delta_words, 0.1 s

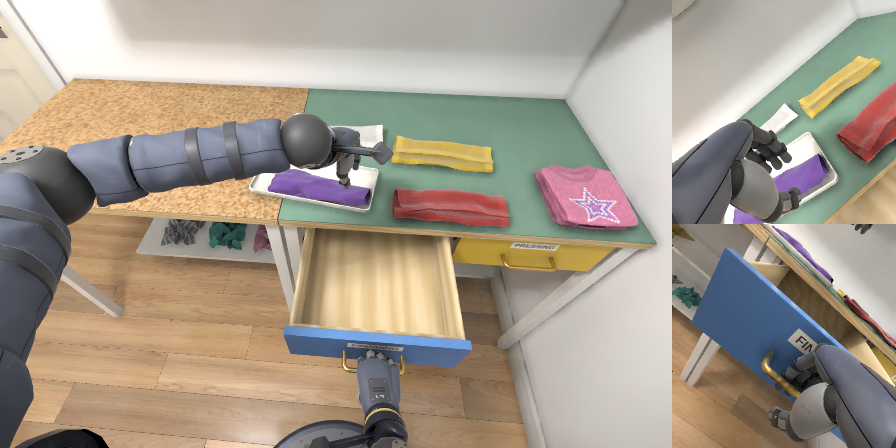R 58 716 162, -1 97 26, -2 -26 97, 20, tips 15 30 124, 21 65 126, 4 65 124, -12 65 122, -28 67 109. L 27 449 482, 13 98 14, -28 17 -94, 31, tips 15 -24 124, 21 -69 125, 4 -69 126, -12 -70 121, -28 -72 110. Base. Head 5 52. Camera 1402, 0 79 62, 100 0 0

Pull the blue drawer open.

R up 2 away 4 tipaway 0 open 5t500500499i501499499m500510501r500500500l500499500 L away 1 open 1t500500500i500500500m500500499r499500500l500500500 B500500500
